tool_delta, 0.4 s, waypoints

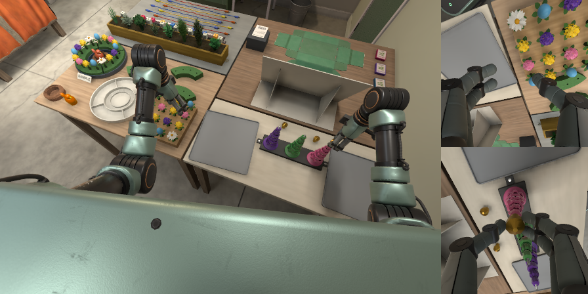R 436 625 327, 0 100 0, -57 0 -82, 21, tips 0 -20 146, 12 18 147, -12 18 147. L -177 586 462, 8 99 8, -74 1 67, 50, tips 0 34 146, 12 -33 147, -12 -33 147. Base. Camera 815, 0 90 44, 100 0 0

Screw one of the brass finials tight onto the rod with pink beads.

R502500501500501590482t500519492i500487495m500486495 L500500500500500500501t500500500i500500500m500500500
